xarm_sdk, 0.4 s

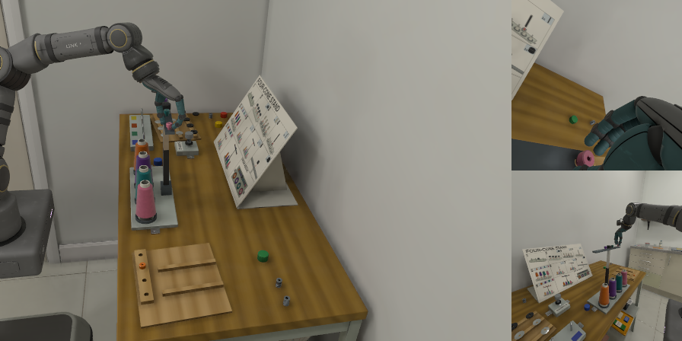R 500 -10 295, 1 -4 -100, 82 -57 3, 22, tips 13 22 105, 18 56 105, 4 57 106. Base. Camera 414 -1036 780, 25 82 -51, 97 -24 10
arm.set_servo_cartesian([499.6, -10.2, 295.2, 178.2, 1.8, 55.4])
arm.set_gripper_position(233)
arm.move_thumb(12.6, 21.6, 104.7)
arm.move_index(18.4, 55.9, 105.3)
arm.move_middle(3.6, 56.8, 105.6)
base.move(0.0, 0.0, 0.0)

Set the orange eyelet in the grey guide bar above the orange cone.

arm.set_servo_cartesian([499.3, -10.7, 304.0, 178.2, 1.8, 55.4])
arm.set_gripper_position(256)
arm.move_thumb(12.8, 20.6, 104.6)
arm.move_index(17.4, 57.5, 105.3)
arm.move_middle(3.6, 57.8, 105.6)
base.move(-0.1, 0.2, 0.0)
